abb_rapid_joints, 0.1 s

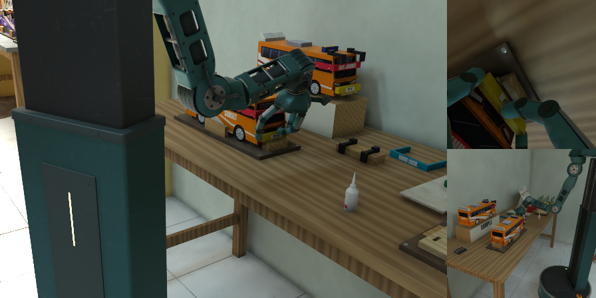R joints 28 12 93 34 -71 147, 495 -123 51, 10 19 -98, -99 -11 -12, 83, tips 0 -60 152, -16 -9 136, -61 35 152. Torso joints 725. Base. Camera -679 -536 481, 83 42 -36, 46 -89 3
MoveAbsJ [28.4,12.1,93.0,34.0,-70.8,147.3], vmax, fine, tool0;
g_MoveTo 83.0;
Set_thumb [0.0,-60.3,152.3];
Set_index [-15.8,-9.1,136.3];
Set_middle [-61.5,35.5,151.9];
Set_torso [725.0];
Set_base [0.0,0.0,0.0];

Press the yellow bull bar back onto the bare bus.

MoveAbsJ [28.3,12.1,92.0,34.0,-70.1,146.9], vmax, fine, tool0;
g_MoveTo 67.9;
Set_thumb [-1.0,-34.2,149.3];
Set_index [-16.1,-8.7,136.2];
Set_middle [-16.5,25.5,148.9];
